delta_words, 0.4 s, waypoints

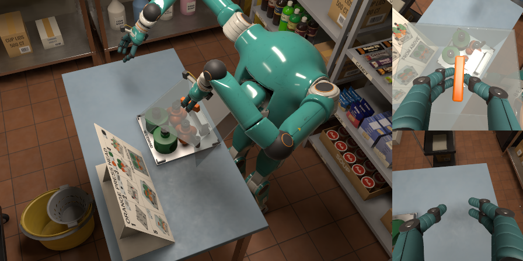R -276 1168 1300, -55 81 -18, -32 -1 95, 41, tips 0 -29 145, 12 28 146, -12 28 146. L 14 1061 932, -30 92 24, 62 0 79, 12, tips 0 17 145, 12 -12 147, -12 -12 146. Base. Camera 1376, 3 79 61, 100 -3 0

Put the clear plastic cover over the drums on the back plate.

R right 0 tipaway 0 open 1i500499500m500499500 L left 34 down 23 away 84 tipaway 3 cw 20 tipleft 3 close 12t500473486i500524488m500520490 B500500500
